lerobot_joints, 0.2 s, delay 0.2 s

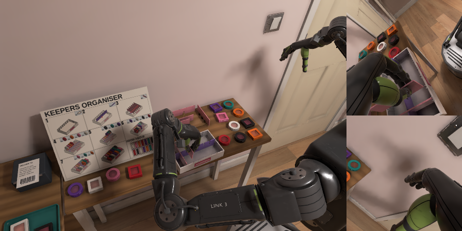R joints 72 65 -33 114 -107 102 -144, 450 -332 1078, 0 0 -100, 100 0 0, 96, tips 15 -12 123, 21 106 124, 4 106 125, -13 107 122, -28 104 102. L joints 52 55 -41 96 104 -92 -63, 426 247 886, -1 0 -100, 14 99 0, 0, tips 15 -40 124, 23 -54 125, 6 -54 125, -10 -43 56, -22 -42 51. Torso joints 354. Base. Camera -24 613 1621, 61 -39 -69, -54 -84 -1
{"right_j1.pos": 71.8, "right_j2.pos": 64.6, "right_j3.pos": -32.8, "right_j4.pos": 113.7, "right_j5.pos": -107.3, "right_j6.pos": 102.3, "right_j7.pos": -143.9, "right_grip.pos": 100, "right_thumb_x.pos": 14.9, "right_thumb_y.pos": -11.9, "right_thumb_z.pos": 123.1, "right_index_x.pos": 21.1, "right_index_y.pos": 105.6, "right_index_z.pos": 124.2, "right_middle_x.pos": 3.9, "right_middle_y.pos": 106.2, "right_middle_z.pos": 125.3, "right_ring_x.pos": -12.6, "right_ring_y.pos": 106.7, "right_ring_z.pos": 121.6, "right_little_x.pos": -28.2, "right_little_y.pos": 104.3, "right_little_z.pos": 102.2, "left_j1.pos": 51.5, "left_j2.pos": 54.6, "left_j3.pos": -41.2, "left_j4.pos": 96.2, "left_j5.pos": 104.2, "left_j6.pos": -91.9, "left_j7.pos": -62.7, "left_grip.pos": 0, "left_thumb_x.pos": 14.6, "left_thumb_y.pos": -40.0, "left_thumb_z.pos": 124.3, "left_index_x.pos": 23.1, "left_index_y.pos": -53.7, "left_index_z.pos": 125.0, "left_middle_x.pos": 6.3, "left_middle_y.pos": -53.8, "left_middle_z.pos": 125.1, "left_ring_x.pos": -10.5, "left_ring_y.pos": -43.3, "left_ring_z.pos": 55.7, "left_little_x.pos": -22.3, "left_little_y.pos": -41.9, "left_little_z.pos": 51.0, "t1.pos": 353.9, "forward.pos": 0.0, "left.pos": 0.0, "turn_left.pos": 0.0}

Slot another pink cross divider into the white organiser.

{"right_j1.pos": 71.8, "right_j2.pos": 64.6, "right_j3.pos": -32.8, "right_j4.pos": 113.7, "right_j5.pos": -107.3, "right_j6.pos": 102.3, "right_j7.pos": -143.9, "right_grip.pos": 100, "right_thumb_x.pos": 14.9, "right_thumb_y.pos": -11.9, "right_thumb_z.pos": 123.1, "right_index_x.pos": 21.1, "right_index_y.pos": 105.6, "right_index_z.pos": 124.2, "right_middle_x.pos": 3.9, "right_middle_y.pos": 106.2, "right_middle_z.pos": 125.3, "right_ring_x.pos": -12.6, "right_ring_y.pos": 106.7, "right_ring_z.pos": 121.6, "right_little_x.pos": -28.2, "right_little_y.pos": 104.3, "right_little_z.pos": 102.2, "left_j1.pos": 50.0, "left_j2.pos": 53.8, "left_j3.pos": -40.5, "left_j4.pos": 92.8, "left_j5.pos": 107.0, "left_j6.pos": -92.0, "left_j7.pos": -65.8, "left_grip.pos": 0, "left_thumb_x.pos": 15.0, "left_thumb_y.pos": -50.2, "left_thumb_z.pos": 121.0, "left_index_x.pos": 22.1, "left_index_y.pos": -48.6, "left_index_z.pos": 123.3, "left_middle_x.pos": 5.4, "left_middle_y.pos": -49.5, "left_middle_z.pos": 122.5, "left_ring_x.pos": -10.6, "left_ring_y.pos": -43.5, "left_ring_z.pos": 55.5, "left_little_x.pos": -21.9, "left_little_y.pos": -41.9, "left_little_z.pos": 51.1, "t1.pos": 353.9, "forward.pos": 0.0, "left.pos": -0.1, "turn_left.pos": 0.0}
